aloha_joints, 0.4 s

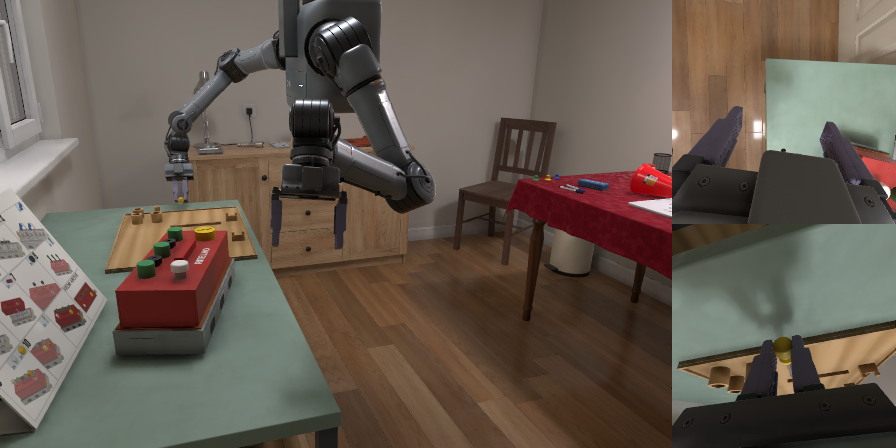R joints 77 71 -123 77 -36 36 17, 398 -468 43, 4 53 -85, -100 8 0, 20. L joints -26 18 41 134 46 -108 9, 220 595 227, 16 41 -90, 98 -19 9, 94. Torso joints 576. Base. Camera 427 1364 511, -30 -90 -31, -95 31 1
[-0.445, 0.310, 0.713, 2.341, 0.811, -1.879, 0.155, 1.00, 1.348, 1.235, -2.142, 1.339, -0.628, 0.635, 0.304, 0.22, 0.576, 0.000, 0.000, 0.000]

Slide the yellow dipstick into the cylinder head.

[-0.445, 0.311, 0.713, 2.341, 0.811, -1.879, 0.155, 1.00, 1.489, 1.224, -2.163, 1.550, -0.816, 0.416, 0.200, 0.15, 0.576, 0.000, 0.000, 0.000]
